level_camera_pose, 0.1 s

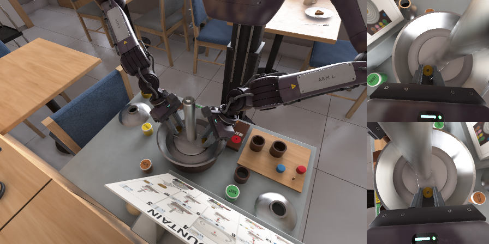R -67 583 429, 39 87 -31, -62 -1 -79, 26. L 33 584 369, -49 87 -10, -21 0 98, 24. Base. Camera 1455, -6 79 62, 100 8 0
R483646357539587469438499421026 L508646342451587490479500598024 B500500500

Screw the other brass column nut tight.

R484646357519586453408500462014 L508646342452587515530500595014
